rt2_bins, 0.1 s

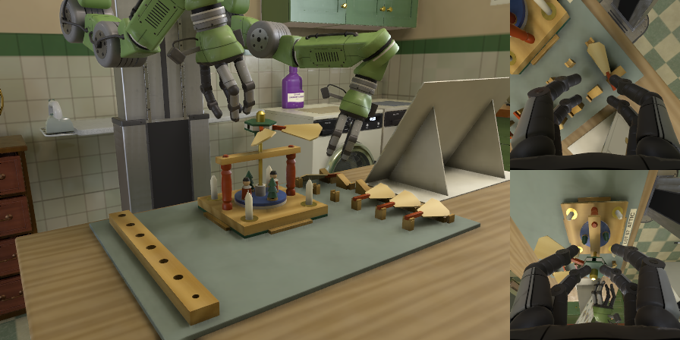R 442 -58 225, 0 26 -96, -100 0 0, 47, tips 18 -31 146, 18 32 147, -18 15 147, -18 -14 147. L 399 255 98, -15 -29 -94, -73 68 -9, 40, tips 18 28 147, 18 -28 147, -18 -29 147, -18 28 146. Base. Camera 1112 -437 309, -82 52 -25, 54 84 -1

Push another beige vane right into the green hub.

0 128 128 128 128 128 128 160 128 128 128 128 128 128 128 128 128 128 128 128 122 134 122 117 133 153 173 128 128 128 128 128 128 128 128 128 128 128 128 128 128 128
